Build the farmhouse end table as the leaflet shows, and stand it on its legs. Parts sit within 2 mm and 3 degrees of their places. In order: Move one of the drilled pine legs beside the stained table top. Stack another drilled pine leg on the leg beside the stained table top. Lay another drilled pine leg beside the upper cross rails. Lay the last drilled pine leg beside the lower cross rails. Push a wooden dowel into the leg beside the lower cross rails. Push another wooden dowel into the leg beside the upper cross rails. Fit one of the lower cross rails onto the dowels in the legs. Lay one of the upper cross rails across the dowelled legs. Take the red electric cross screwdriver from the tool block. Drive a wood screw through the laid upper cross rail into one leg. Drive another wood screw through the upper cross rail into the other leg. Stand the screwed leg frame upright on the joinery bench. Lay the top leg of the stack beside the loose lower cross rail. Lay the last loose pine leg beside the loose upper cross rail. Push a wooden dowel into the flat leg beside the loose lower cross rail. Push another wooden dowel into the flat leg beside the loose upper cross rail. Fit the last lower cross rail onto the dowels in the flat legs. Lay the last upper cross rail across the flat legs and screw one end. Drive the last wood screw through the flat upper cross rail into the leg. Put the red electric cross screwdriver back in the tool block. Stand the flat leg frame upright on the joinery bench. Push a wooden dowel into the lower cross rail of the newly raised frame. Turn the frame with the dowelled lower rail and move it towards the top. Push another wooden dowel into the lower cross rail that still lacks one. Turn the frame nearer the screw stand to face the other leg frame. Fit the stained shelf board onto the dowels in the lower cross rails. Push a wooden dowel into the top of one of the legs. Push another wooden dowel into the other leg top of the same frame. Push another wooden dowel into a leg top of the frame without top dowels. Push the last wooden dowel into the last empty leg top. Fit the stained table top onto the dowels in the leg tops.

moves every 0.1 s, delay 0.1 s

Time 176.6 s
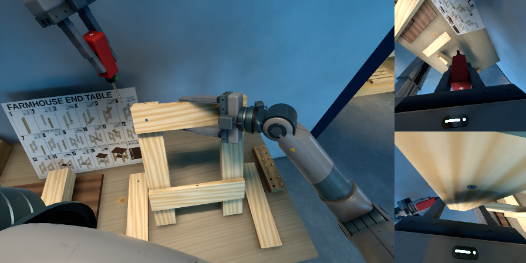C553 R490606341412527539507588453077e606632266 L442577358530595490532500595042e360541314 E519553

R506470459517498503500
R504471477516498503500
R501475492512499502500
R500480501509500502500
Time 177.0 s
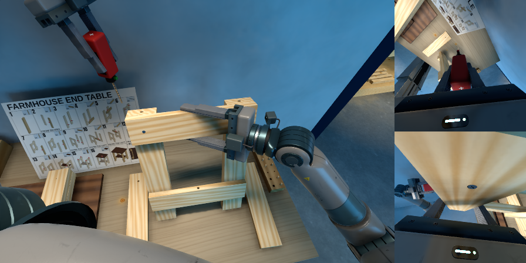C553 R491598329411516542505596473076e608635260 L442577358530595490532500595042e359541315 E519553

R499484505509500502500
R499487507511500502500
R500491508512500502500e503497501
R500493509512500501500e505496502
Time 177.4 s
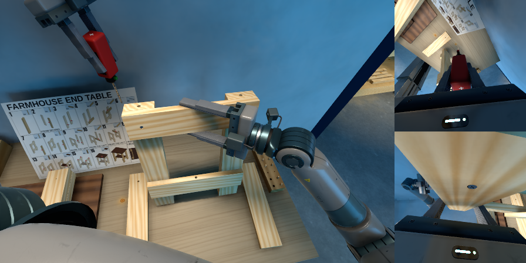C553 R491594331410508543502599485076e608635259 L442577358530595490532500595042e360541314 E519553

R500494508512500501500e506495503 L501497498
R500495507510500501500
R501496505507500500500
hold
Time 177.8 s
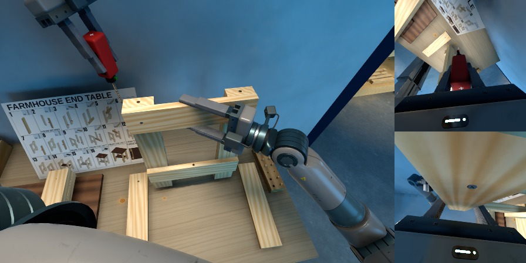C553 R491593334410501544500600498076e610634259 L442577358530595490532500595042e359541314 E519553

hold
hold
hold
hold
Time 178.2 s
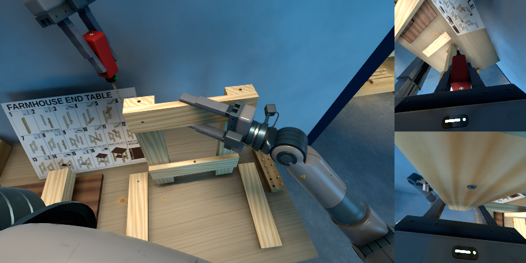C553 R491593335410501544501600499076e610634260 L442577358530595490532500595042e359541314 E519553

hold
hold
hold
hold
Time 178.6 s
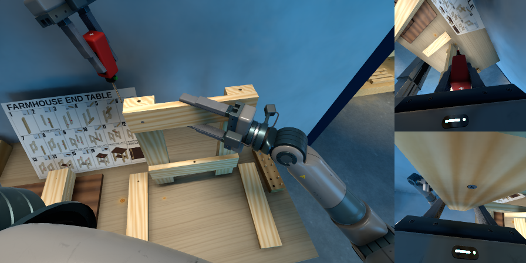C553 R491594335410501544501600499076e610634260 L442577358530595490532500595042e359541314 E519553

hold
hold
hold
hold
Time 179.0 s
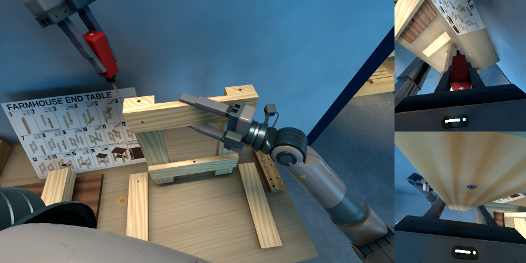C553 R491594335410502544501600498076e610634260 L442577358530595490532500595042e359541314 E519553

hold
hold
hold
hold
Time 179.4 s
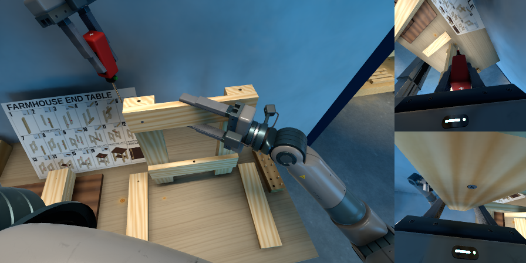C553 R491594335410502544501600498076e610634260 L442577358530595490532500595042e359541314 E519553

hold
hold
hold
hold
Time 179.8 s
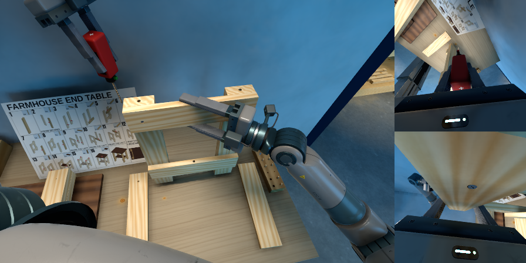C553 R491594335410502544501600498076e610634260 L442577358530595490532500595042e359541314 E519553

hold
hold
hold
hold
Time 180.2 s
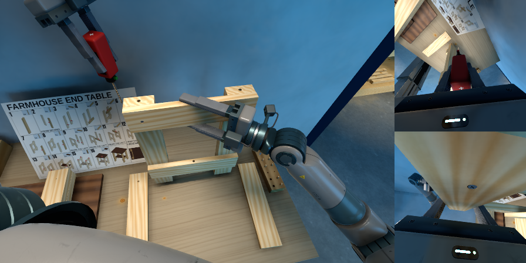C553 R491594335410501544501600498076e610634260 L442577358530595490532500595042e359541314 E519553

hold
hold
hold
hold
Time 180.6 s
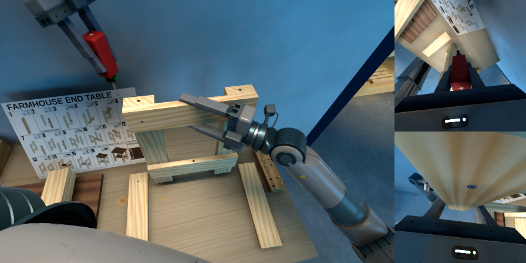C553 R491594335410501544501600498076e610634260 L442577358530595490532500595042e359541314 E519553

hold
hold
hold
hold
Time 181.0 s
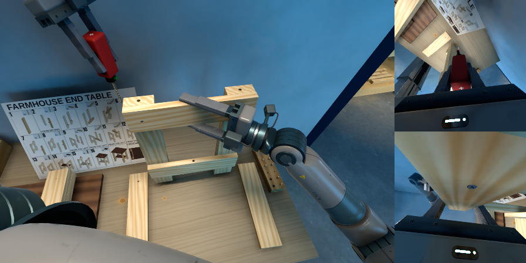C553 R491594335410501544500600499076e610634260 L442577358530595490532500595042e359541314 E519553

hold
hold
hold
hold
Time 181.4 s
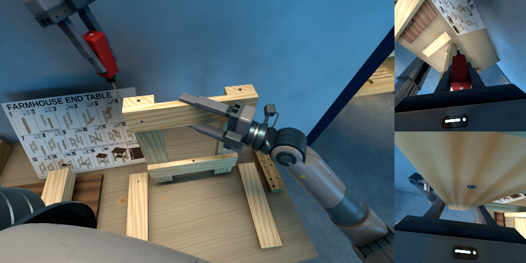C553 R491594335410501544500600499076e610634260 L442577358530595490532500595042e359541314 E519553

E499498
E490484
E478464
E468449
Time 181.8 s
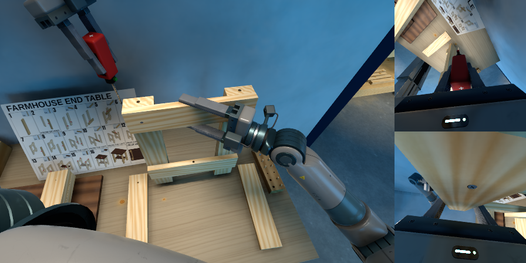C552 R489594334409500542500600499076e610635261 L440578357530595490530500595042e358541311 E518551

E471452
hold
hold
hold
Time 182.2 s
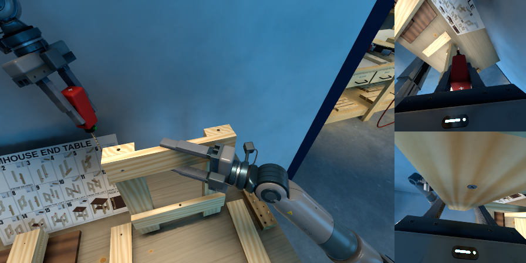C541 R477598331405500532500600499076e605639271 L426582347531595493520500598042e350545294 E511541

hold
hold
hold
hold
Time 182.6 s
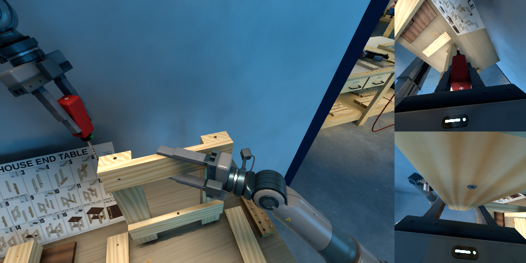C541 R477598330405500532500600499076e605639271 L426582347531595494519500598042e349546293 E511540

hold
R502493503
R503491510
R508488524
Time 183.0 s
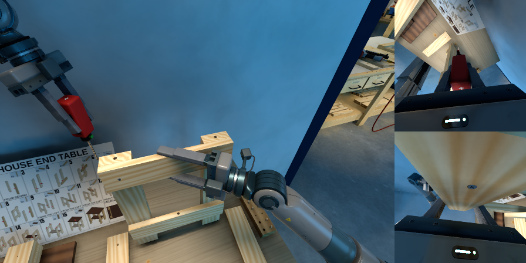C541 R477598331405500531500600499076e606638272 L426582347531595494519500598042e349546293 E511540

R512485537e512472529
R515483550
R517484558
R519487562501501498500
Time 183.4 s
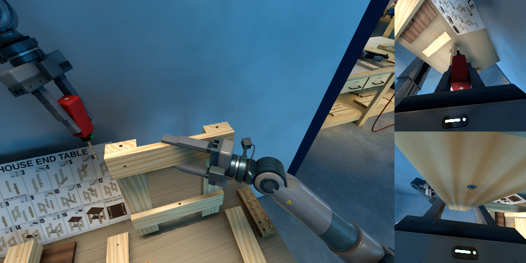C541 R480595343405499531498600499076e609629281 L426582347531595494519500598042e349546293 E511540

R520488564
R520489565502501500500
R520492565502501501500
R520495565
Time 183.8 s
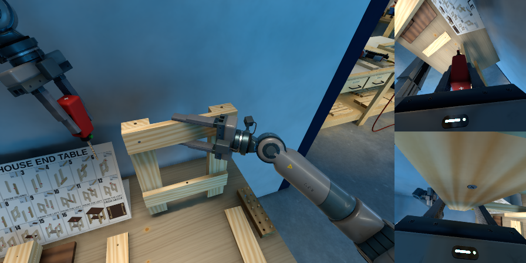C541 R485592363404501529500600500076e607622289 L425582347531595494519500598042e349546292 E511540

R519496565501501500500
R519496565
R519496564501501500500
R518496563
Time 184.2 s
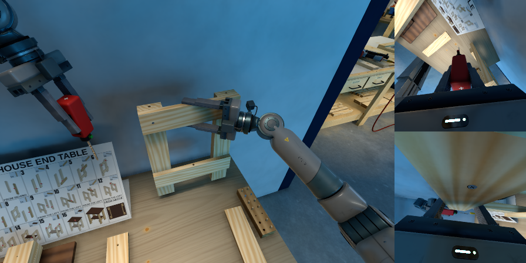C541 R491593383404501529501600500076e599618297 L425582347531595494519500598042e349546292 E511540

R517497560
R515500550
R512504539
R508509523500501500500
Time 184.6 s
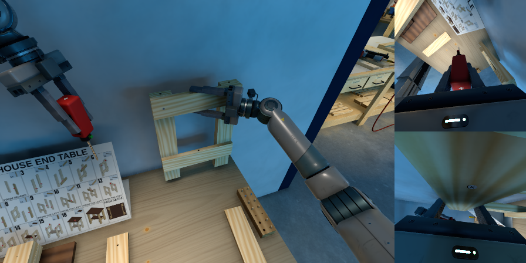C541 R496593402404500529500600501076e590612305 L425582346531595494519500598042e349546292 E511540

R505510511
R502508502
hold
hold
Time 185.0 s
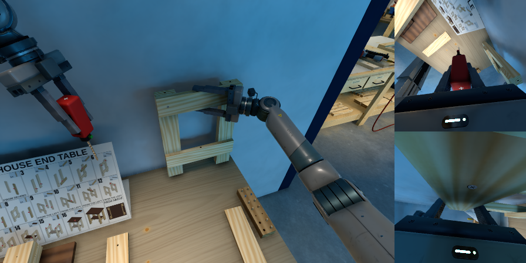C541 R497598407404501529501600500076e588611306 L426582346531595494519500598042e349546292 E511540

hold
hold
hold
R501500498502500501500
R502504498
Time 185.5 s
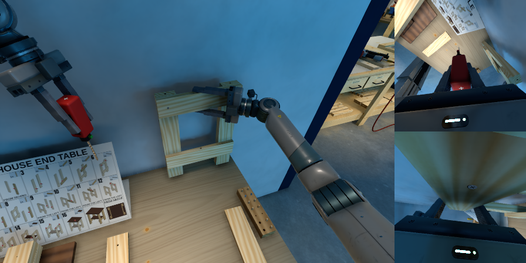C541 R497598407404501529501600500076e587611306 L425582346531595494519500598042e349546292 E511540

R502506498
R502505498501500501500
R501502498
hold
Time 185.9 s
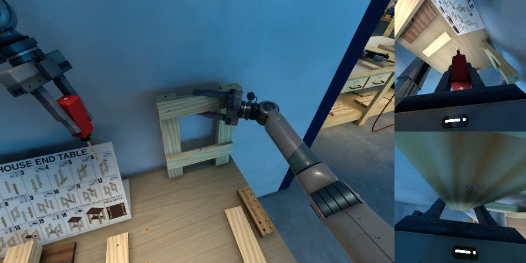C541 R497601407404500529500600500076e586613306 L425582346531595494519500598042e349546292 E511540

R500499498
hold
hold
hold
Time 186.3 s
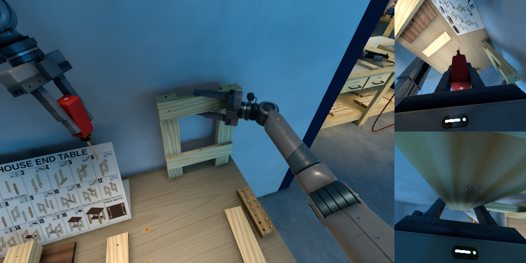C541 R497601408404500529500600500076e586613307 L425582347531595494519500598042e349546292 E511540

R500500498502500500510
R500500498502500500508
hold
hold
R502500498500500501522
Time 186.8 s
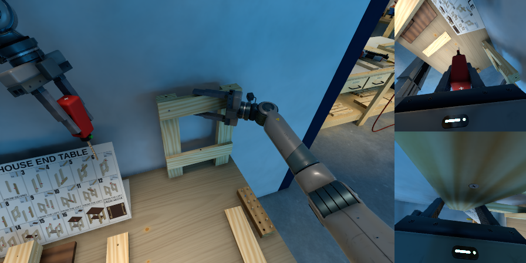C541 R497602408404499529500600502084e585613307 L425582347531595494519500598042e349546293 E511540

hold
hold
R501498498500500500500
R504498497
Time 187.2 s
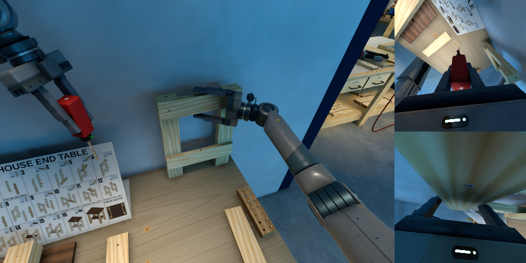C541 R497602408404499529499600502106e585613306 L426582347531595494519500598042e349546293 E511540

R509499496
R520499493
R533499489
R545499485
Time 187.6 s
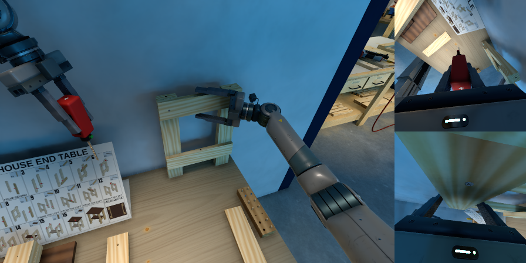C541 R502602406404499529500600502106e589614305 L426582347531595494519500598042e350546293 E511540

R555499481
R555495481
R550487483
R537474486
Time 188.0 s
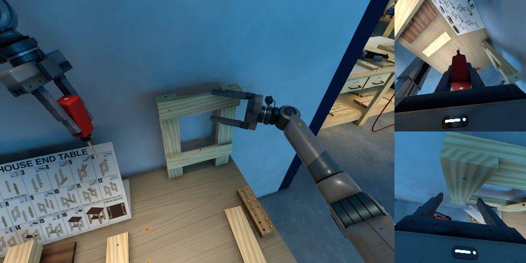C541 R517601402404499529500600502106e600615299 L425582347531595494519500598042e349546293 E511540

R523462491e517487500
R511447495
R505433497
R502423498
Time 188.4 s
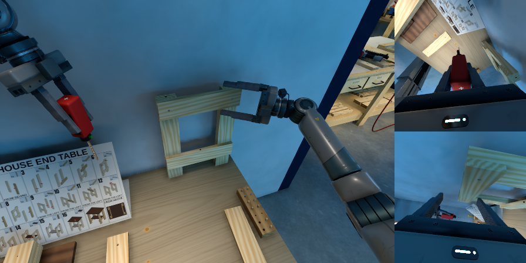C541 R523587400404499529500600502106e606610300 L425582347531595494519500598042e349546293 E511540

R502418498
R502421497
R501428497
R500442497
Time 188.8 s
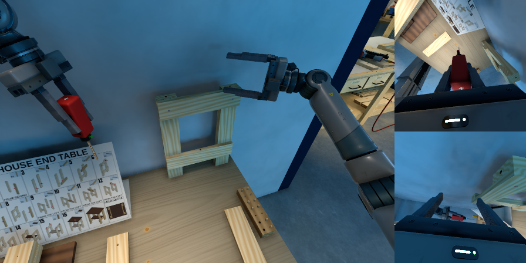C541 R523563400404499529500600502106e610597305 L425582347531595494519500598042e349546293 E511540

R500457498
R501472498
hold
hold
